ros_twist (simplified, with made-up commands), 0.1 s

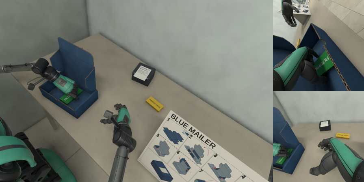R 476 -208 133, -8 74 -67, 99 11 1, 80, tips 15 -1 124, 21 94 125, 4 94 125, -13 95 122, -28 94 107. L 456 84 17, 32 5 -95, -18 98 -1, 51, tips 16 0 124, 15 -89 125, 6 -44 74, -10 -41 65, -21 -39 59. Base. Camera 209 -495 775, 54 35 -76, 66 -74 13

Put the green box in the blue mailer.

right_twist: {linear: {x: 0.031, y: -0.012, z: -0.007}, angular: {x: -0.12, y: -0.02, z: 0.00}}
right_gripper: {position: 0.077}
right_thumb: {thumb_x: 0.000, thumb_y: 0.019, thumb_z: 0.001}
right_index: {index_x: 0.000, index_y: -0.021, index_z: 0.000}
right_middle: {middle_x: 0.007, middle_y: -0.010, middle_z: -0.002}
right_ring: {ring_x: 0.001, ring_y: -0.023, ring_z: 0.005}
right_little: {little_x: -0.009, little_y: -0.020, little_z: 0.003}
left_twist: {linear: {x: 0.000, y: 0.001, z: 0.026}, angular: {x: 0.00, y: 0.00, z: 0.00}}
left_gripper: {position: 0.049}
left_thumb: {thumb_x: 0.000, thumb_y: 0.000, thumb_z: 0.000}
left_index: {index_x: 0.000, index_y: -0.012, index_z: 0.010}
left_middle: {middle_x: 0.000, middle_y: 0.000, middle_z: 0.000}
left_ring: {ring_x: 0.000, ring_y: 0.000, ring_z: 0.000}
left_little: {little_x: 0.000, little_y: 0.000, little_z: 0.000}
cmd_vel: {linear: {x: 0.000, y: 0.000}, angular: {z: 0.00}}
